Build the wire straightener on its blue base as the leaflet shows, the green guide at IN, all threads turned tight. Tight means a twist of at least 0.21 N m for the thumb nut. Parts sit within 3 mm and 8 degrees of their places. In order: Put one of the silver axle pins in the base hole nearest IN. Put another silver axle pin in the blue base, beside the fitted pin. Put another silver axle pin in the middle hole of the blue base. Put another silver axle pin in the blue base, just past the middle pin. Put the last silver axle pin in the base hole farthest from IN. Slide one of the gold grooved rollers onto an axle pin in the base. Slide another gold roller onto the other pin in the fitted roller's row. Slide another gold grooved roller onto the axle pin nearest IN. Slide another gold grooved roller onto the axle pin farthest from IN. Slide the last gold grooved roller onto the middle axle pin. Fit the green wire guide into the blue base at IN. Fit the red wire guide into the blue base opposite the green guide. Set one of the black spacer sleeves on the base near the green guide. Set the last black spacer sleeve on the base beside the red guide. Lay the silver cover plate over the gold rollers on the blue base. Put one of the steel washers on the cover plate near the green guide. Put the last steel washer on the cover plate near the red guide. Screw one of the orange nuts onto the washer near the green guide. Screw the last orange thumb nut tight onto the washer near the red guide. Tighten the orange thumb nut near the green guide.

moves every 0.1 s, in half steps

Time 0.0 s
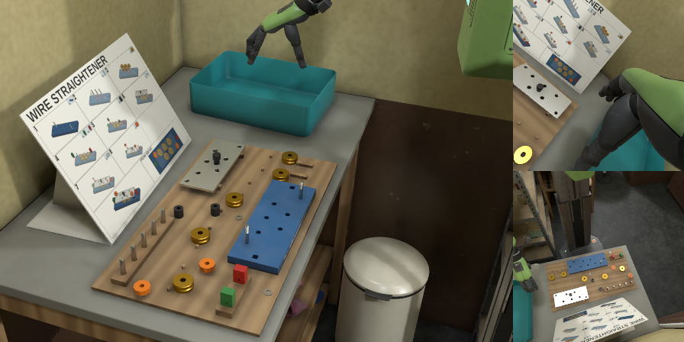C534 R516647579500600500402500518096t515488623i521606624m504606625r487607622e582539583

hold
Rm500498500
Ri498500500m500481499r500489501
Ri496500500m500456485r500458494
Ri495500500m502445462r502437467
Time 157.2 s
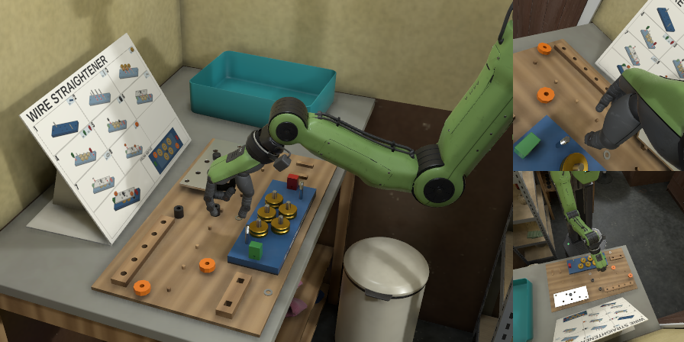C534 R492685489500600500401500512027t515518626i516578627m506542583r490541566e585659483

R500500500t500470499i506528499m498547547
Rt500475497i506520498m500560534
Ri505513497m502542513
Rt500494498m502523500
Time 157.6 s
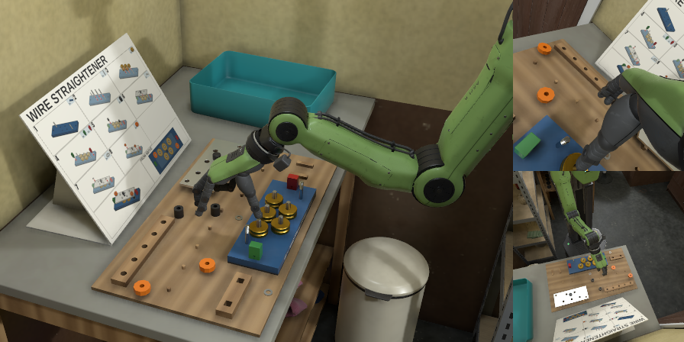C534 R492685489500600500401500512096t515489623i523603625m506599625r490541566e585659483

Rm501509500
Rt500504501i501500500m500498500
R482506514500504500500t500514501i501491500m500487500
R455516532500510500500t500516501i500490500m500488500
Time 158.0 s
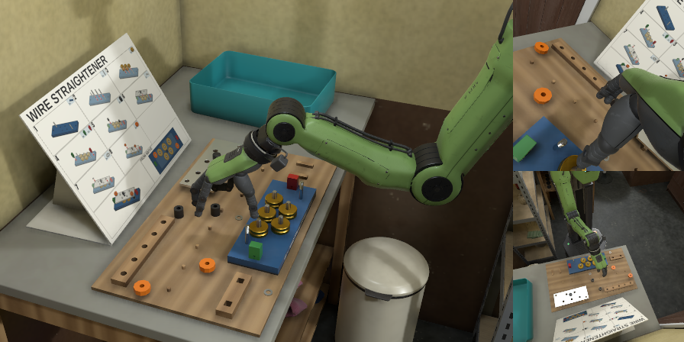C534 R489685491500600500401500513084t515497624i524596626m506596625r490541566e584659483

R430522548500512500500t500513500i500491499m500488500
R421526555500514500500t500512500i500491499m500488500
R422524556499512502500t500514500i500488500m500488500
R431522550499512502500t500514500i500487500m500488500
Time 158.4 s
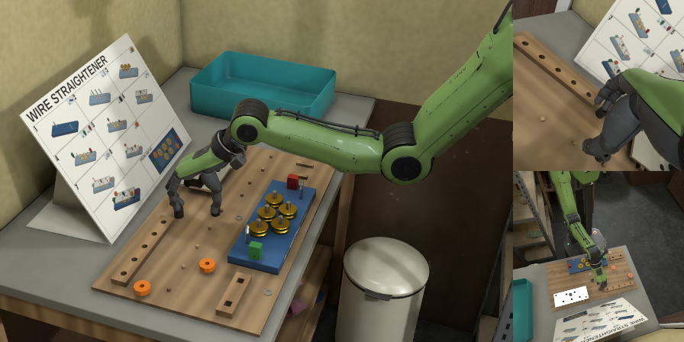C534 R474691501501600500403501523053t515514624i524583625m506582625r490541566e572651489

R441520541501508503500t500511500i500488500m500488500
R454518536502506501500t500509500i500488500m500489500
R472512521t501500500i500499500m500499500
R488504508t500498500i500499500m500499500
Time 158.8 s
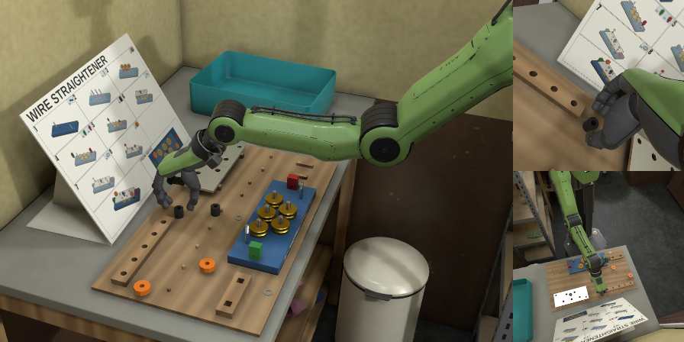C534 R465694507501600500403501526036t515522624i524573625m506572625r490541566e562644493

Rt500499500i500499500m500499500
Rt500506499i500495499m500495499r500500499
Rt500505500i500496500m500497500r500499500
Rt500503500i500499500
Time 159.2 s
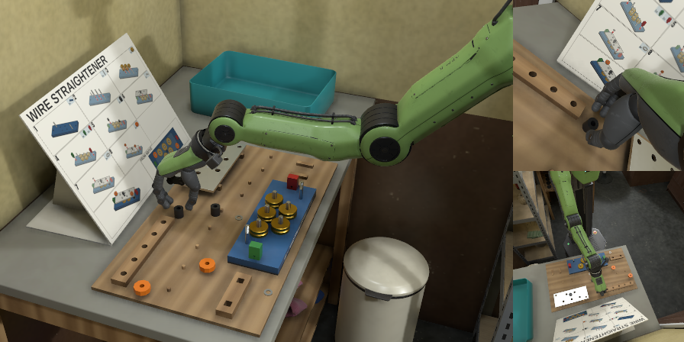C534 R465694507500600500403500526029t515525624i524570625m506569625r490540566e562644493

Rt500499500
Rt500502500i500499500m500499500
Rt500499500i500500501m501500500
R498500499t500502500i500499500m500498500
Rt500499500i500499500m500501500
Rm500501500
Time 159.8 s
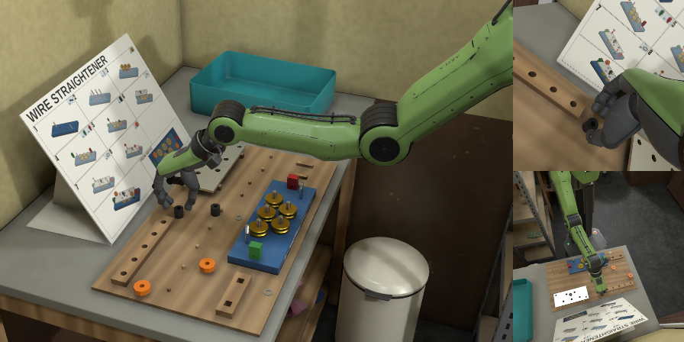C534 R465694507500600500403500526027t515526624i524569625m506568625r490540566e562644493

R501502498m500501500
R501506498
R500512500
R500514500499500502500
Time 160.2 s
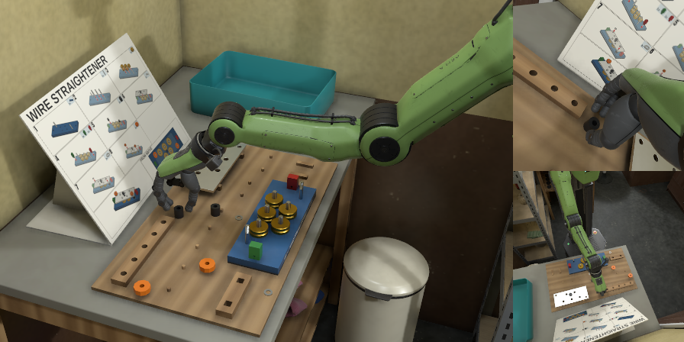C534 R465695507500600500403500526029t515525624i524569625m506569625r490540566e562644492

R500512500
R503508499500500500500
R500502500
hold
hold
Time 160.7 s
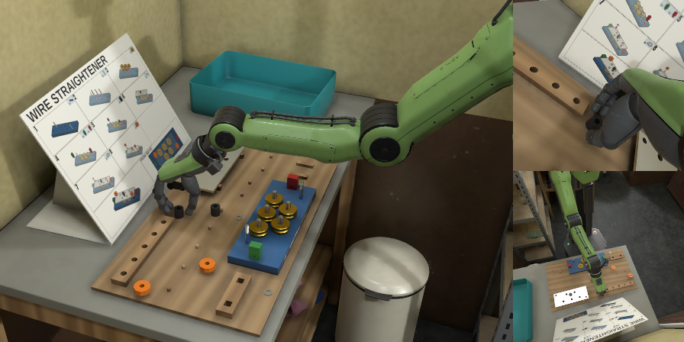C534 R465697507500600500403500526029t515525624i524568625m506569625r490540566e562644492

Rt500504500i500495500m500495500
hold
Rt500504500i500495500m500495500
Rt500504500i500495500m500495500
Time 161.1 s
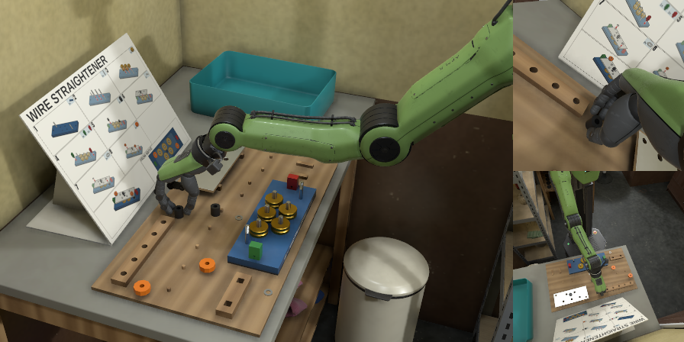C534 R465697507500600500403500526019t515529624i524563626m506563625r490540566e562644492

Rt500504500i500495500m500495500
Ri500494500m500495500
Rt500499500i500498500m500495500
Rt500503499i500498499m500499499
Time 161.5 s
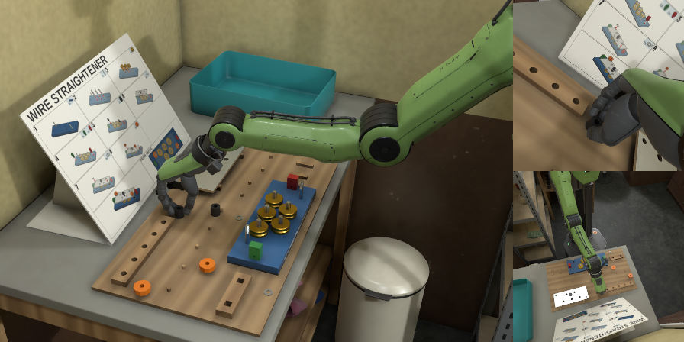C534 R465697507500600500403500526015t515529625i524559626m506558626r490540566e562644492

Rt501510497i499497498m500498498r500501498
Rt501513497i499496499m500498498r500500497
Rt501510498i499496499r500500497
Rt500508498i499495498m500496498r500500497
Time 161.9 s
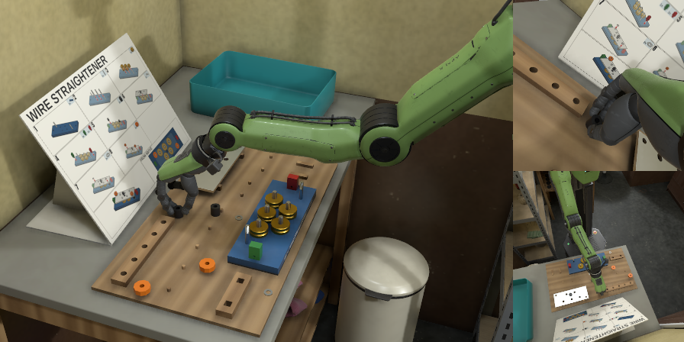C534 R465697507500600500403500526012t516532624i524560626m506559625r490540563e562644492

Ri499494498r500500497
Rr500500497
hold
R503496497r500501497
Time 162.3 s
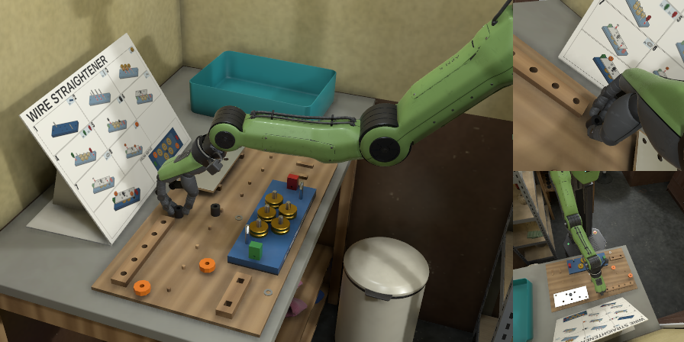C534 R465697507500600500403500526012t515532624i524559625m507559625r490540559e562644492

R516486487500498500500
R531476476500496500500
R549470463500494500500t501509497r500501498
R561468455500492500500t501510497
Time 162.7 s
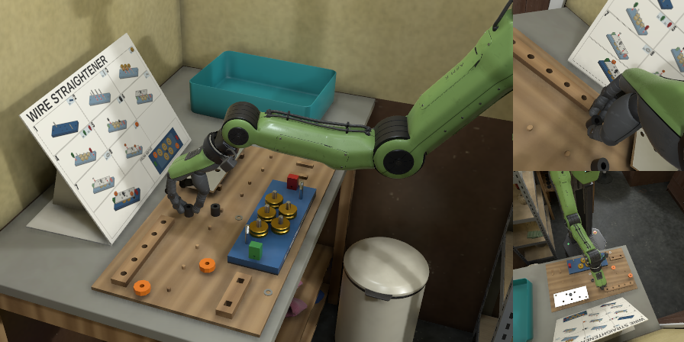C534 R473692502499600500403499523012t515532624i524559625m507559625r490542557e568649491

R570468448500488500500t501511497i499494498m499495499r500501499
R573466445501486498500t501512497i499493498r500501499
R576466442499486497500m500495498
R573466445499486497500
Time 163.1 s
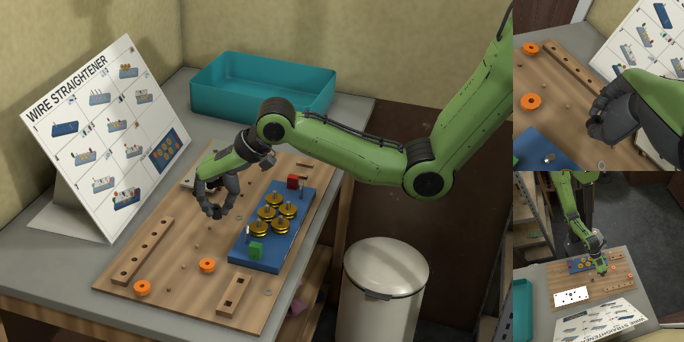C534 R488685491500600500401500514011t516533624i524559626m506559625r490543555e581657485

R567470449500484500500t500510497
R559476454500484500500
R548488461499488497500
R535496471499490497500
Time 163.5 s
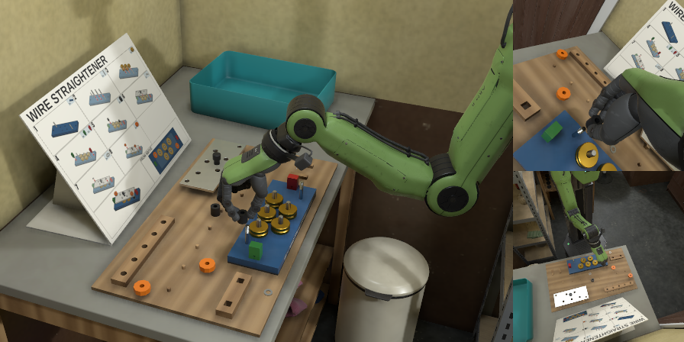C534 R499681482500600500400500504011t516533624i524559626m506559625r490543555e590661478

R517500483
hold
hold
R500500500
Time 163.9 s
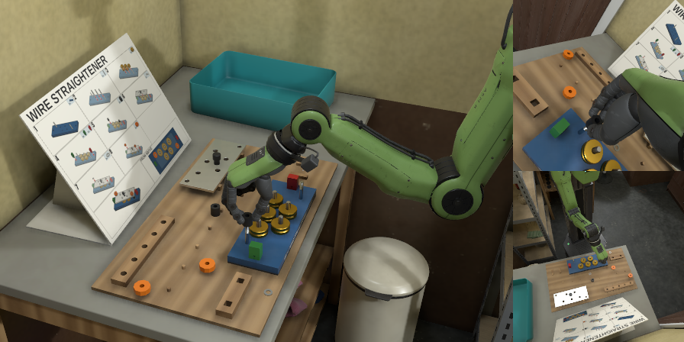C534 R501681481500600500400500502011t516533624i524559626m506559625r490543555e592661477

hold
R501502498499502502500
R501504498
R500504500
R500504500
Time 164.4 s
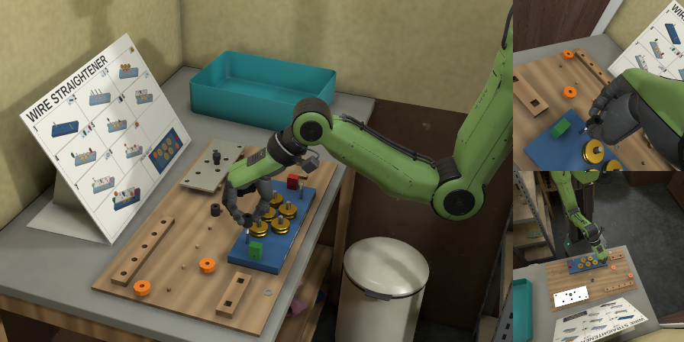C534 R501681481499600499400499503011t516533624i524559626m506559625r490543555e592661476

R500504500
R500504500
R500504500
R500504500
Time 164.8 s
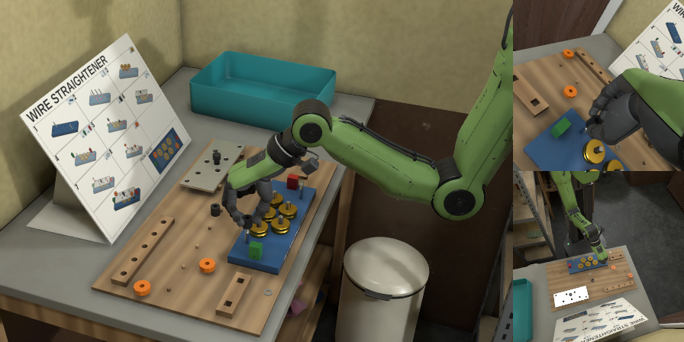C534 R501682481499600499400499503011t516533624i524559626m506559625r490543555e593662477

R500504500
R500506500
R501506498
R501508498
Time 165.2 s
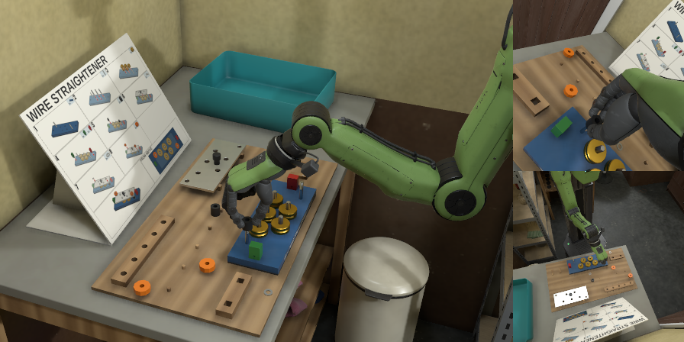C534 R501683481499600499400499503011t516533624i524559626m506559625r490543555e593662476

R500510500
R500510500
R500510500
R498510499
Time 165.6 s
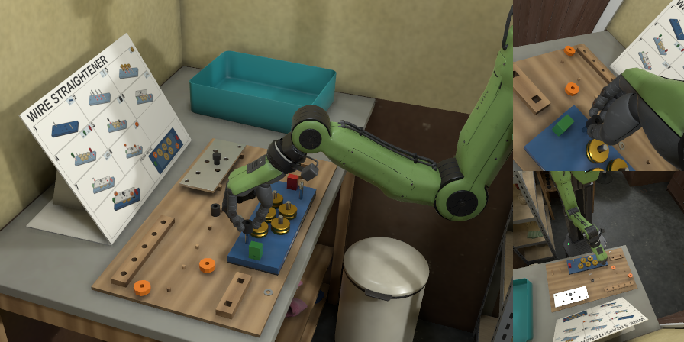C534 R501685481499600499400499503011t516533624i524559625m506559625r490543555e594662476

R498510499
R500510500
R501512498
R501512498
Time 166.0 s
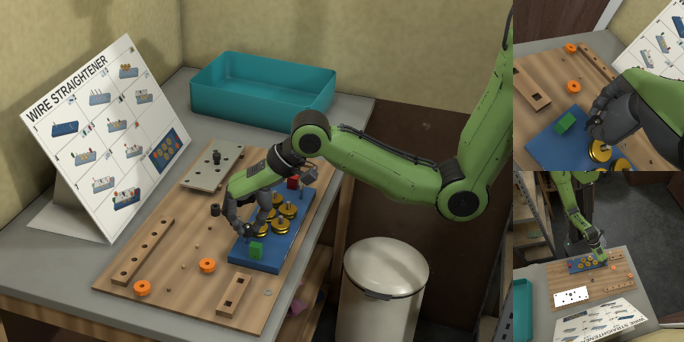C534 R501688481499600499400499503011t516532624i524559625m506559625r490543555e594662476

R500510500
R500510500
R500512500
R500512500
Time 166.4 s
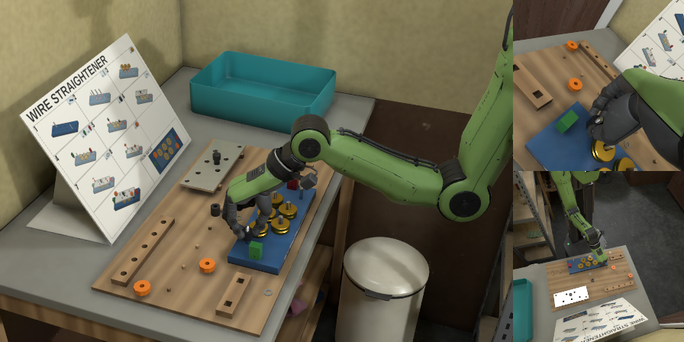C534 R501690481499600500400499503011t516532624i524558625m506559625r490543555e595662476

R500512500501500498500
R499510497
R499510497
hold
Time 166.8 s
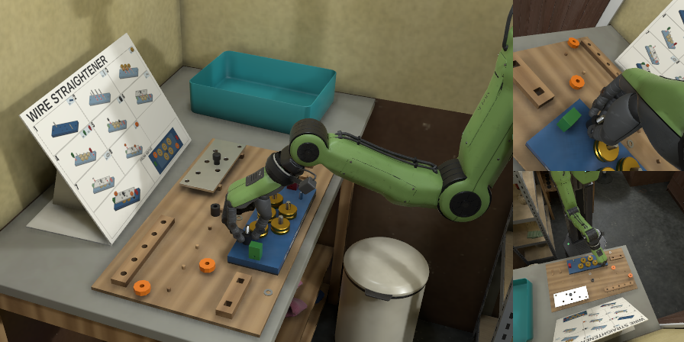C534 R501692481500600500400500503011t515532624i524558625m506559625r490543555e595662476

R500504500
hold
hold
Ri499495498m500496498
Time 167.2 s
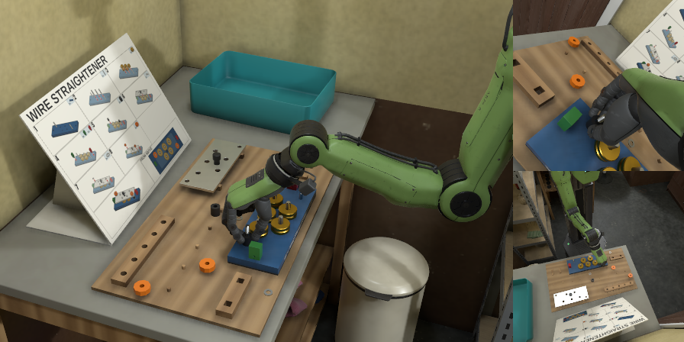C534 R501693481500600500400500503011t515532624i524558625m506559625r490543555e595662476

R500498500t500505499i499498499m500498499
R501496498t500499500i500501500m500501500
R501490498t500498500i500502500m500502500
R500470500500498500500t500497500i500503500m500503500
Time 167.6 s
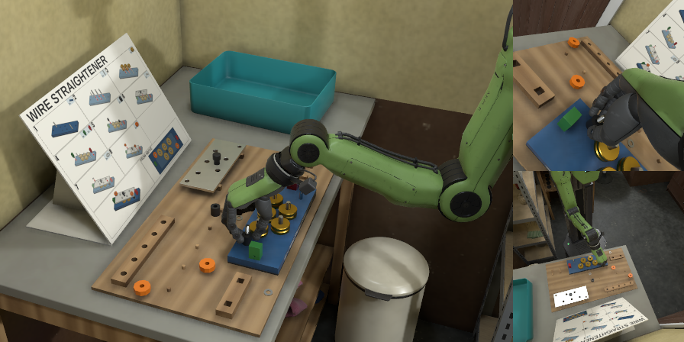C534 R501692481500600500400500503015t515531624i524560625m506561625r490543555e595662476

R497448501t500496500i500504500m500504500
R495436507500502500500t500494500i500508500m500507500r500499503
R490440515500506500500t500497500r500497506
R475478542500514500500r500497507
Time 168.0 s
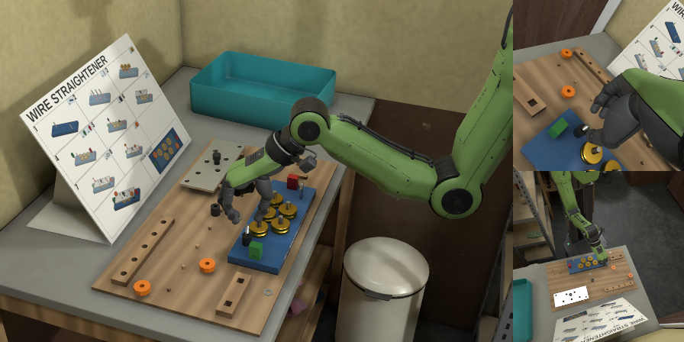C534 R500680482500600500400500504027t515525624i524567625m507567625r490541558e591661478

R461520566500524500500r500499506
R453542581500528500500i499500500r500500505
R453542582500526500500
R455536577500524500500
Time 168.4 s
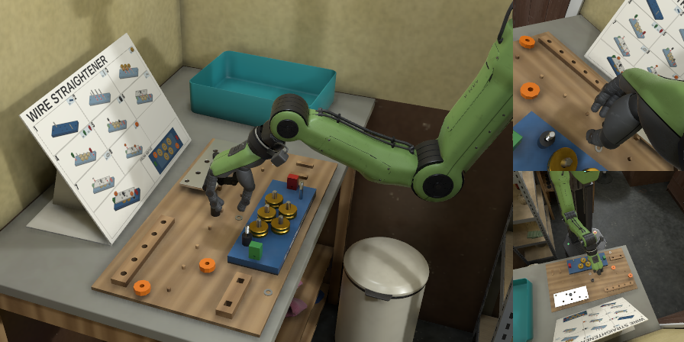C534 R491686497500600500402500521028t515526624i524568625m507569625r490540565e585658488

R460534568500520500500
R471532553502514501500
R480532540501508503500
R490520520501504503500
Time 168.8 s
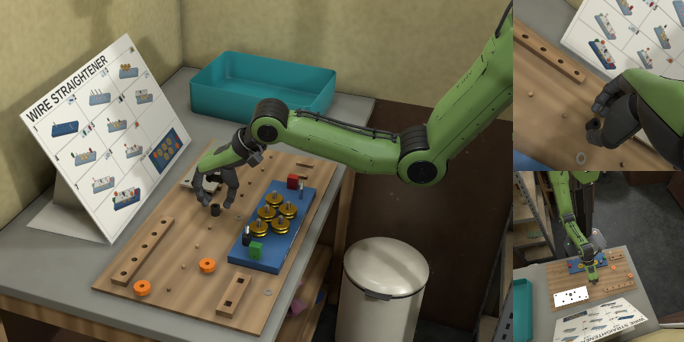C534 R485693508500600500405500532028t515526624i523568625m507569625r490540566e580655494

hold
R501500503
hold
hold
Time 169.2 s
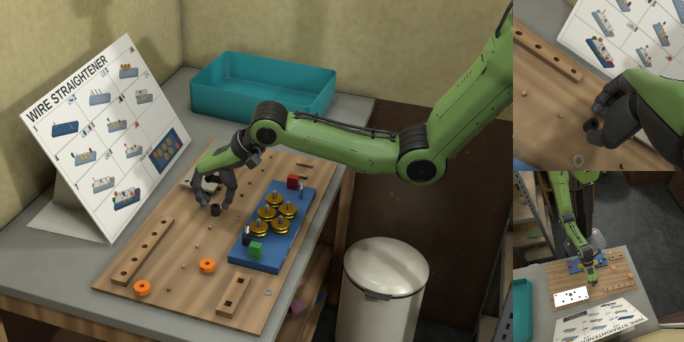C534 R484694509500600500405500533028t515526624i523568625m507569625r490540566e580655495

hold
R500504500
R500510500
R500514500
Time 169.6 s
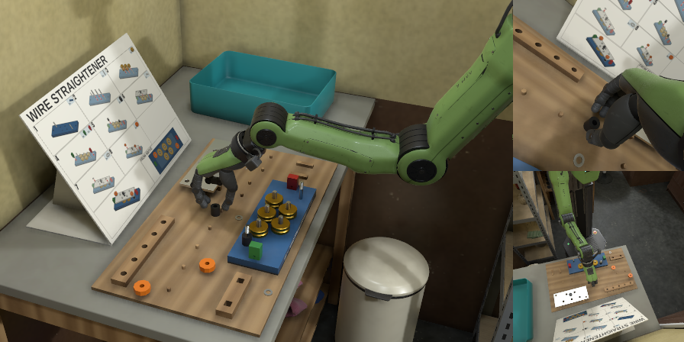C534 R484695509500600500405500533028t515526624i523568625m507569625r490540566e580655495

R500514500
hold
hold
R501500498
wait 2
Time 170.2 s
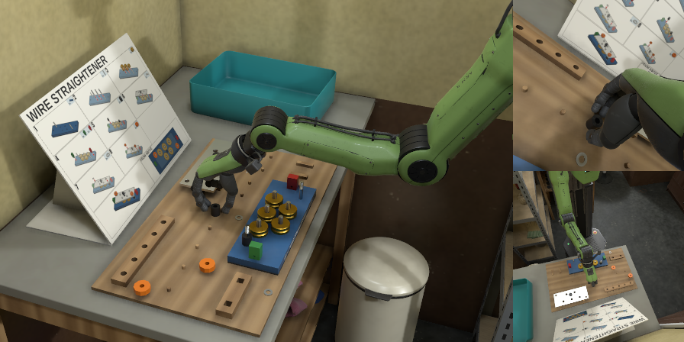C534 R484697509500600500405500532028t515526624i523568625m507569625r490540566e581656494

hold
Rt500505500i500495500m500495500
hold
Ri500495500m500495500
Rt500504500i500495500m500495500
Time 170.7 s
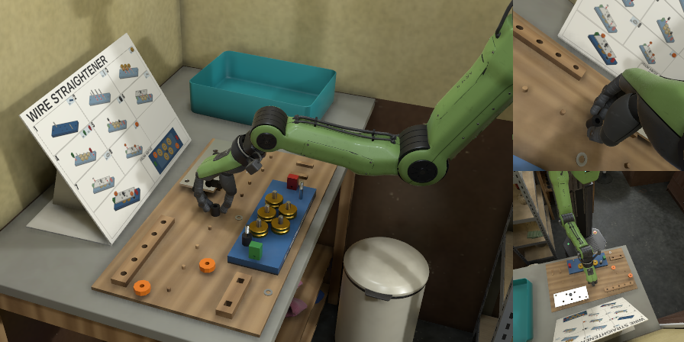C534 R484697509500600500405500532018t515530624i523563625m506563625r490540566e581656494

Ri500495500m500495500
Rt500504500i500495500m500495500
Rt500499500i500494500m500500499
Rt500504499i500498499m500498499
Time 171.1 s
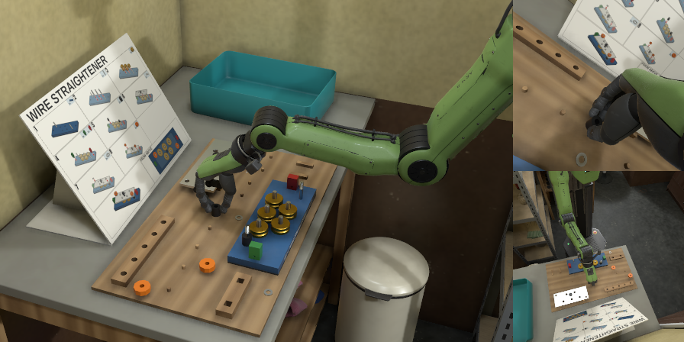C534 R484697509500600500405500532014t515530625i524558626m507561625r490540566e581656494

Rt501510497i499497498m499496498r500501498
Rt501512497r500500497
Rt501509498r500500497
R500500500t501509498m500495498r500500497
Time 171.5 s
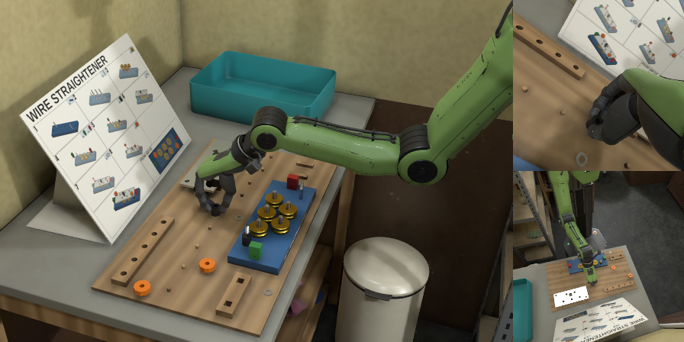C534 R484697509500600500405500532012t515532624i523559625m506560625r490540563e581656494

Rr500500497
Rr500500497
Ri500496499r500501497
R502488501
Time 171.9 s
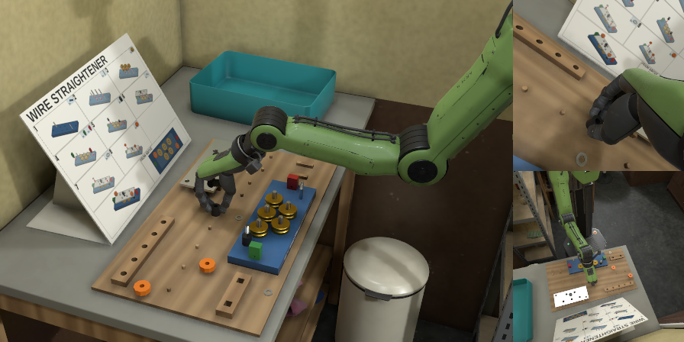C534 R484697509500600500405500532012t515532624i524559625m506560625r490541559e581656494

R506466500500502500500r500501497
R524454505500506500500
R554456510500510500500t500510497r500501498
R580464514499514497500i499496499m500494498
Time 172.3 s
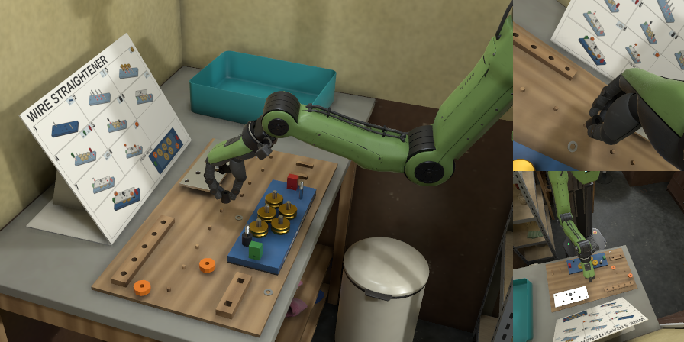C534 R492688511499600500407499537012t515533624i524559625m506560625r490542556e585657496

R597468516499518497500t501512496i499495498r500501499
R602472519500520500500m500493497
R602476519500520500500
R599480517501520498500
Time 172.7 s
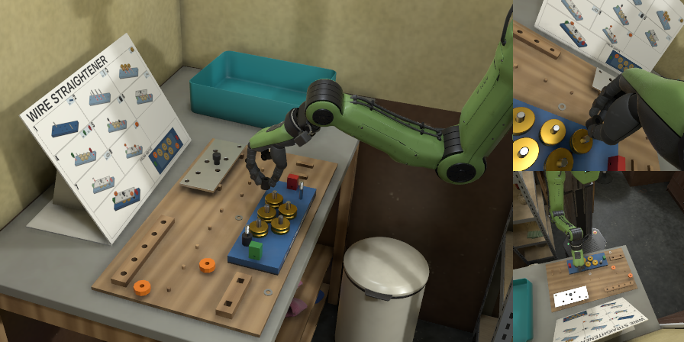C534 R512682514499600500413499550012t515533624i524559625m507560625r490543555e601660503

R592484517501520498500
R578490514501518498500
R563496510501514498500
R543500506501510498500
